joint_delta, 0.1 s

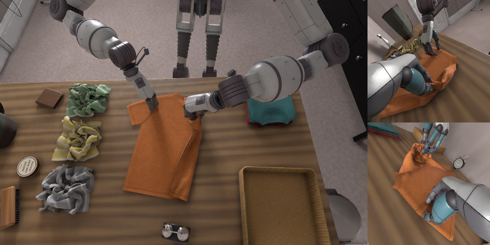R joints 50 58 -49 133 41 -61 23, 518 -138 801, 0 0 -100, 76 65 0, 26, tips 22 35 153, 30 83 154, 6 81 154. L joints 69 48 -50 116 82 -72 -31, 588 99 874, -1 1 -100, -10 100 1, 0, tips 21 -47 154, 30 -66 156, 6 -61 154. Torso joints 446. Base. Camera 964 157 1641, -39 -13 -91, -19 98 -6

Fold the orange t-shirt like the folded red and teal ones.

R500499500500500499500501t500501500i500501500m500500500 L484520505501507510479500t505458480i499529486m501510494 B500500500
